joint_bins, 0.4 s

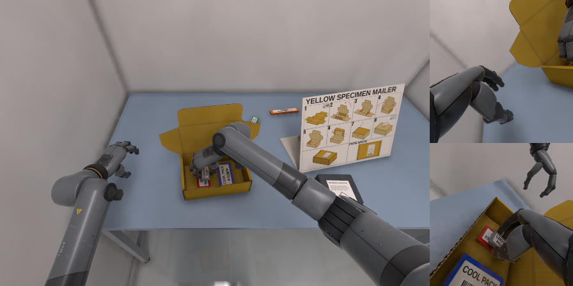R joints 36 18 -46 79 66 -66 -58, 534 37 833, 7 1 -100, -15 99 0, 29, tips 17 23 124, 26 69 125, 6 68 125, -14 63 121. L joints -17 14 -2 119 22 -40 -8, 527 289 913, 42 -8 -90, -89 15 -43, 60, tips 17 -8 124, 27 -85 125, 6 -85 125, -16 -85 121. Torso joints 743. Base. Head 0 50. Camera 128 0 1493, 64 0 -77, 0 -100 0

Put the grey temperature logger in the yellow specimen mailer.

128 124 126 117 129 133 121 37 128 128 128 128 128 128 128 128 128 128 128 128 129 128 128 127 128 128 128 160 128 128 128 128 128 128 128 128 128 128 128 128 128 128 128 128 128 128
